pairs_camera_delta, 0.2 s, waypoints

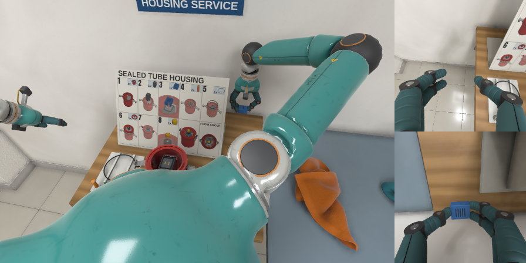R 185 -98 893, 2 65 76, -98 -13 14, 29, tips 0 -23 144, 12 23 146, -12 23 146. L -479 -29 736, 10 13 99, 99 10 -11, 51, tips 0 35 146, 12 -34 147, -12 -34 147. Base. Camera 702, -3 -68 -74

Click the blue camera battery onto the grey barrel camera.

R: position x=+0 y=+0 z=+0 rotation rx=-0.2 ry=+0.0 rz=+0.1 grip=-14 thumb thumb_x=+0 thumb_y=+35 thumb_z=-19 index index_x=+0 index_y=-28 index_z=-12 middle middle_x=+0 middle_y=-29 middle_z=-12 | L: position x=+0 y=+0 z=+0 rotation rx=-0.4 ry=+0.0 rz=-0.4 grip=+1 thumb thumb_x=+0 thumb_y=+0 thumb_z=+0 index index_x=+0 index_y=+0 index_z=+0 middle middle_x=+0 middle_y=+0 middle_z=+0 | base forward=-18 left=+19 turn_left=-4.3
